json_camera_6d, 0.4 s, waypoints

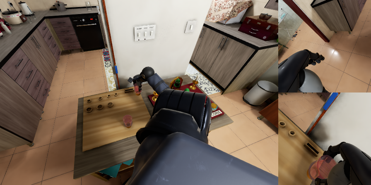R -10 -38 826, 0 68 73, -45 -65 61, 45, tips 15 17 124, 24 77 126, 6 77 125, -10 41 59, -21 40 54. L -469 447 170, 0 68 73, 96 21 -20, 96, tips 15 12 123, 21 -106 124, 4 -106 125, -13 -107 122, -28 -104 102. Base. Head -61 47. Camera 726, 0 -68 -73
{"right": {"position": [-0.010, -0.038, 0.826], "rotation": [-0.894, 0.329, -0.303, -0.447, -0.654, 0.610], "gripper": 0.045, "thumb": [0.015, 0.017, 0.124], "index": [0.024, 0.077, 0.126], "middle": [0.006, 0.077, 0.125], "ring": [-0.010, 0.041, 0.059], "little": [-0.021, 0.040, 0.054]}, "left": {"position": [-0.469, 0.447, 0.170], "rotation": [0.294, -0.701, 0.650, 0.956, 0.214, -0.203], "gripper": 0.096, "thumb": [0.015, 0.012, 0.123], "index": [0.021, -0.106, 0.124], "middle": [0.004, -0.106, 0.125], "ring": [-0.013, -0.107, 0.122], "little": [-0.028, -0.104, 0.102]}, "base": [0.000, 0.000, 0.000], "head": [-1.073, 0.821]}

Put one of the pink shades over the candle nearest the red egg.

{"right": {"position": [0.060, -0.083, 0.772], "rotation": [-0.895, 0.329, -0.302, -0.446, -0.654, 0.610], "gripper": 0.030, "thumb": [0.017, 0.035, 0.121], "index": [0.023, 0.067, 0.124], "middle": [0.006, 0.068, 0.123], "ring": [-0.010, 0.042, 0.056], "little": [-0.022, 0.042, 0.051]}, "left": {"position": [-0.469, 0.447, 0.170], "rotation": [0.295, -0.701, 0.650, 0.956, 0.214, -0.202], "gripper": 0.096, "thumb": [0.015, 0.012, 0.123], "index": [0.021, -0.106, 0.124], "middle": [0.004, -0.106, 0.125], "ring": [-0.013, -0.107, 0.122], "little": [-0.028, -0.104, 0.102]}, "base": [0.000, 0.000, 0.000], "head": [-1.073, 0.821]}
